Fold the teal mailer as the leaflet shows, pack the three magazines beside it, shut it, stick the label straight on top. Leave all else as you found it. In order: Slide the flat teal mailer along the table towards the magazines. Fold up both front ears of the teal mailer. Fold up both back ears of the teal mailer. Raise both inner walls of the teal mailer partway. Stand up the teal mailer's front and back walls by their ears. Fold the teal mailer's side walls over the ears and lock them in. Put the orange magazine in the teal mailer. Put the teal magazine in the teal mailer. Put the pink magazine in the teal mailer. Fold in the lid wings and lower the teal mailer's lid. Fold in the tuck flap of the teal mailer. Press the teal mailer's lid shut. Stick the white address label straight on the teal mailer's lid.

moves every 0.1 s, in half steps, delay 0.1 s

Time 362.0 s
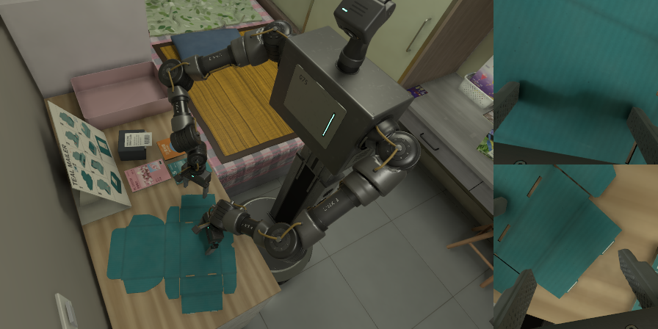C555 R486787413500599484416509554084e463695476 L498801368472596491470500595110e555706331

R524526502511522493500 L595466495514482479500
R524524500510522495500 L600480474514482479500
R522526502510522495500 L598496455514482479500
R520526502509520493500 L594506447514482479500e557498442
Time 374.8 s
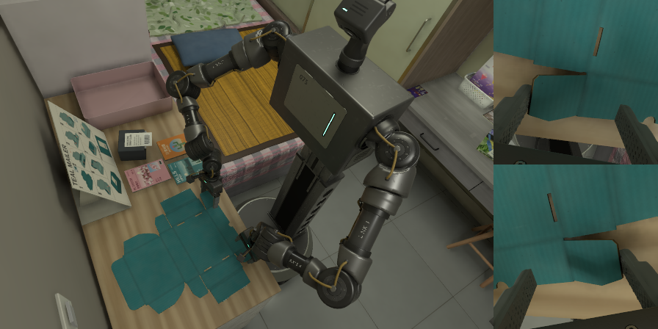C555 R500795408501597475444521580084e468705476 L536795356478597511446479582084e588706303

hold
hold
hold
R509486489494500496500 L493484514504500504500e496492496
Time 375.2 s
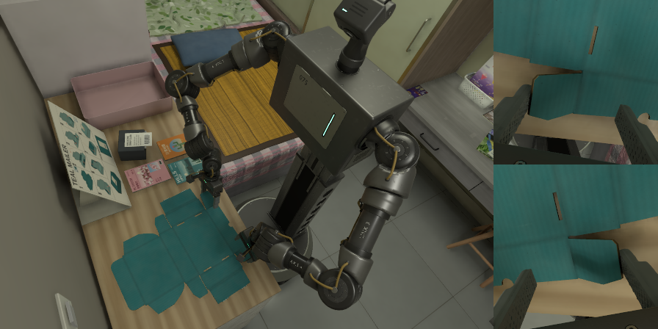C555 R501794408502597475444522580084e468704476 L535794356478597512447478582084e589706303

R518472477490500493484 L486470525510500507484
R523466468486500493500 L480468531511500511500
R523474468486500495466 L480476531511500511470
R520490469484500495500 L480490531511500511500
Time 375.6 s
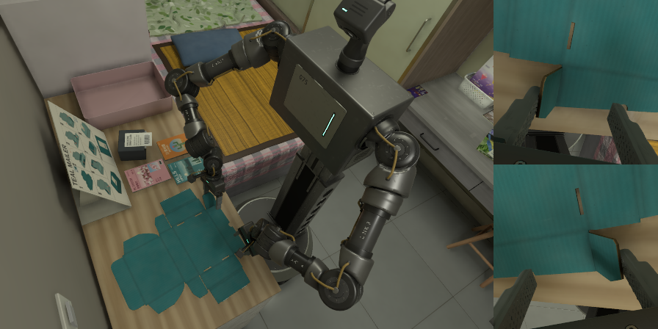C555 R504789403506595469445529578084e467704476 L532789361473595517448470580062e589704302

R518504471486498493460 L482502531511502509478
R516518475487498491460 L484518529511502509500
R516528475488498493460 L482526525511500509500
R516534475492500495466 L484534525508500505500
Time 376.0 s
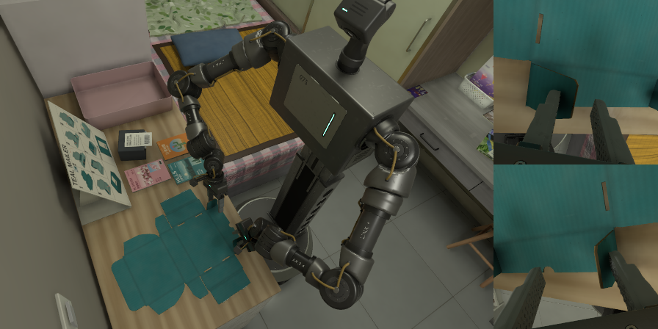C555 R508790398511591460446539575059e469707478 L528791367467591525451461578032e591707303

R518536475e519522481 L484536523504500502500
R514534479e516518479 L489536519
R509534487e515516485 L491532513
R504528494 L495524508
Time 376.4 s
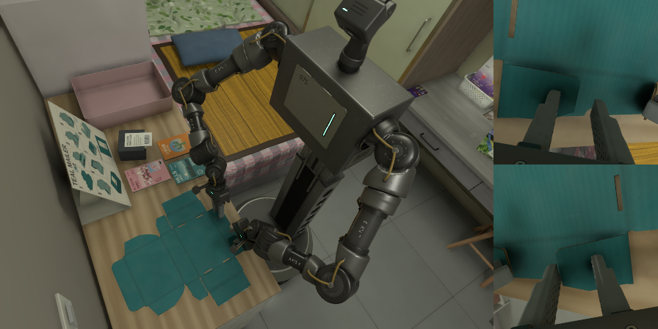C555 R511797393512590458447542574033e473711475 L526798371465590527452458577032e590712308

hold
R498482506 L502484496
R493452512 L507456490498500498500e496474476
R489436515510500505500 L509438483493500491500e474458474
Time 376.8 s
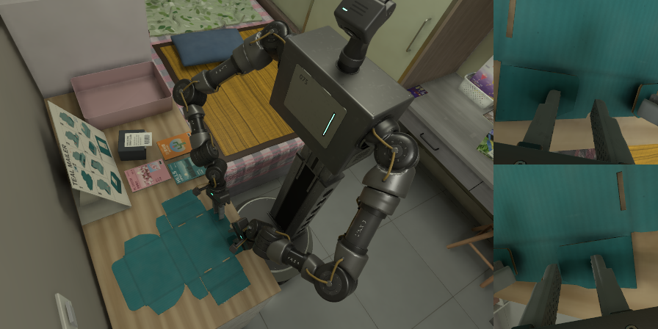C555 R511797393512590458447542574032e474712475 L526797372466590527452458577032e590714309

R484438523521500510500 L516438477485500485500e453454484
R477440532527500512500 L521440465479500480500e445450488
R465448537527502512540 L520446451477500480540e447448490
R441462508521502510540 L484462441481498485540e446450496
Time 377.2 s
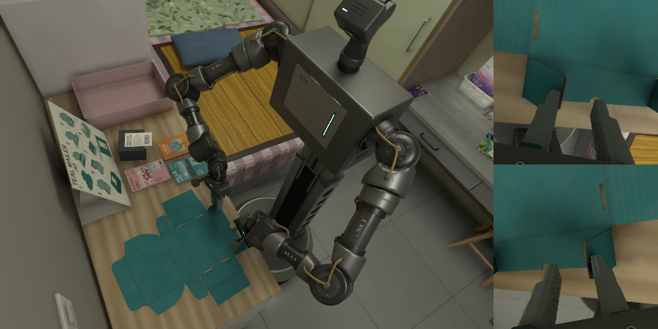C555 R507785399506595470445528578032e468704470 L529785366475595517448472581032e583705305

R418480474516500505540 L445480436487498489540
R403496459512500505540 L423496430493500491540
R399504460510500505537e491466463 L422502424492500493530
R398510468508500505500 L430510418492500493500
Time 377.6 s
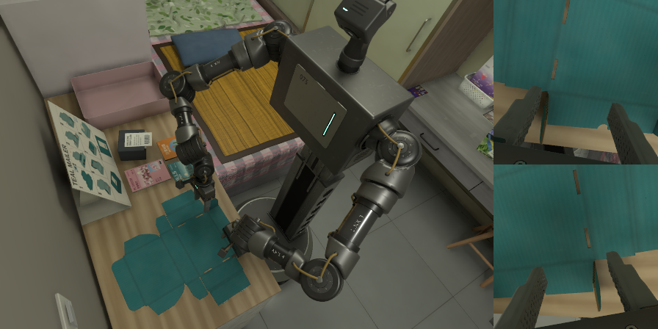C555 R491781394501598480444517581069e465696462 L519781353482598510446482582073e574696305

R396516476508500505500 L436516413492500495500
R399530484508502505500 L444530416492500495500
R405542485508502505500 L448544420492498495500e462496529
R419560484508500505500 L453560432492498495500
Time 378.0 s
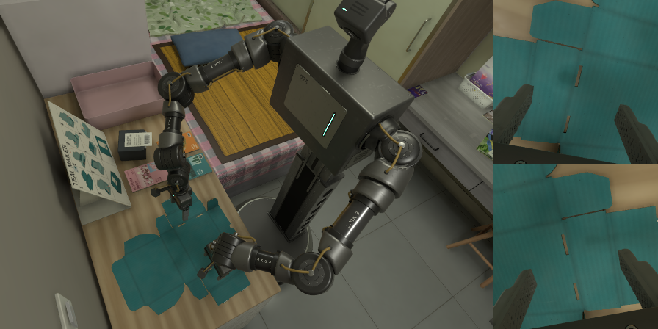C555 R470786389499599486444511582084e465692455 L506786335486599505445489583084e567693307

R431568483508500505500 L456568443492500495500
R453562486506500504500 L469562462492500495500
R471546490504500504500 L480546476
R488528497 L493526489
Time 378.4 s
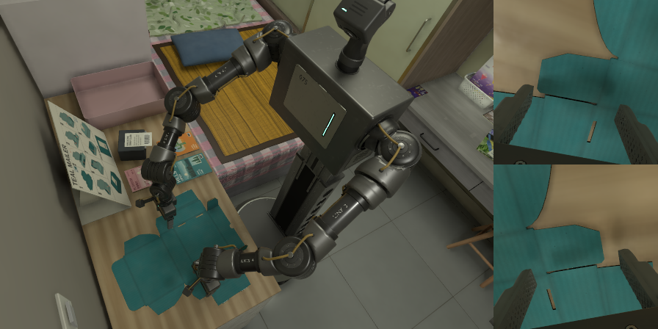C555 R457798386497599490444506582084e472695443 L498799324490600500444494583084e558696318

L498510498
hold
hold
hold
